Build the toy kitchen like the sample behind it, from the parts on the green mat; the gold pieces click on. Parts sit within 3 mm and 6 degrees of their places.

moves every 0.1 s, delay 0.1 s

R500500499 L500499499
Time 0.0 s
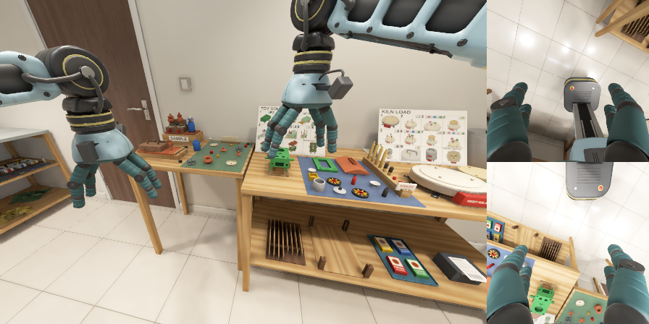C526 R528529330500600500402500478112t519434631i519566631m481566631r481434631e573501275 L435551320500600500598500522112t519566631i519434631m481434631r481566631e405512251 E488526

R500498499 L500498499
R500495499e499495501 L500495499e501496501
R500489499e499490501 L501490499e500490501
R500483499e500483501 L501483499e500483501
R500477498e500478501 L501477499e500478501
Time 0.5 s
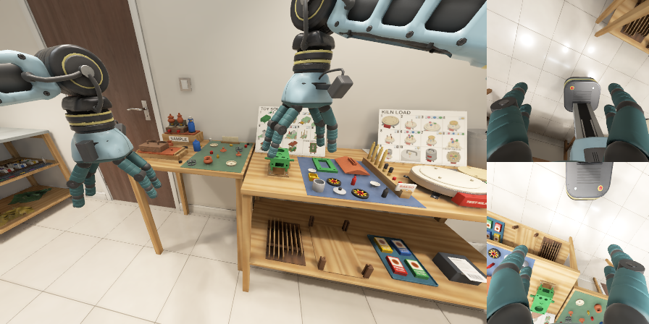C526 R528529330500600500402500478112t519434631i519566631m481566631r481434631e573501275 L435551320500600500598500522112t519566631i519434631m481434631r481566631e406511251 E488526

R501472499e499474501 L500472499e501474501
R501467499e497472501 L500467499e502472501
R500467499e497472501 L500467499e502472501
R500468499e497473501 L500468499e502472501
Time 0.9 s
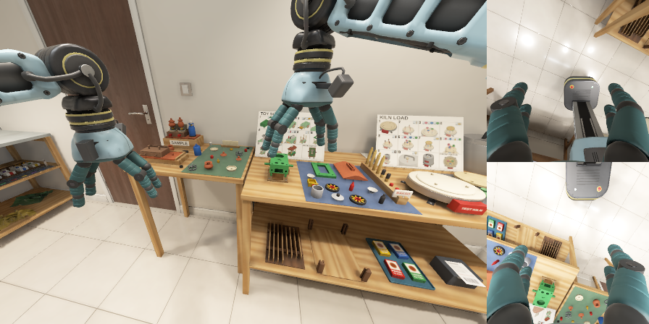C526 R528528330500600500402500478112t519434631i519566631m481566631r481434631e573500275 L435550320500600500598500522112t519566631i519434631m481434631r481566631e406510251 E488526

R500472498e499474501 L500472498e500473501
R500473499e499474501 L500473498e500474501
R500473499e499474501 L500473499e500474501
R500474499e500474501 L500473499e500474501
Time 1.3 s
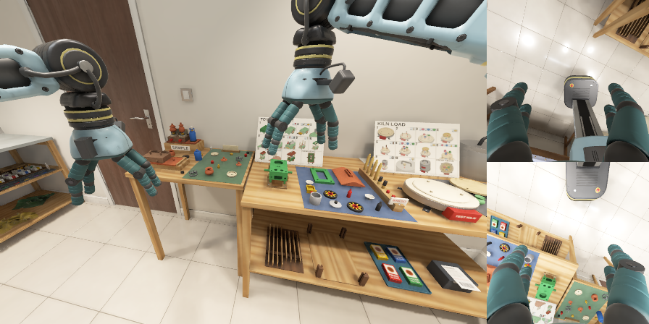C526 R528527330500600500402500478112t519434631i519566631m481566631r481434631e572500275 L435549320500600500598500522112t519566631i519434631m481434631r481566631e406510251 E488526

R500473499e500473501 L500473499e501473501
R501473499e500473501 L500472499e501473501
R501473499e499473501 L500473499e500473501
R501473498e499473501 L501472499e500474501
